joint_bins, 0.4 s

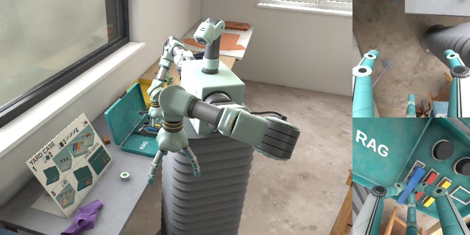R joints 66 97 -127 126 -142 47 -25, 139 -456 55, -2 5 -100, -53 -84 -3, 16, tips 0 -20 147, 12 8 146, -12 8 146. L joints 1 111 23 134 -95 112 -78, 269 363 448, 0 0 -100, 0 -100 0, 142, tips 0 82 147, 71 -41 147, -71 -41 147. Torso joints 494. Base. Camera 470 1083 1079, -24 -82 -52, -97 26 4

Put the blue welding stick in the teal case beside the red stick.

124 119 124 119 130 116 135 3 128 128 128 128 128 128 128 128 128 129 128 128 128 128 129 128 255 128 128 128 128 128 128 128 128 128 128 128 128 128
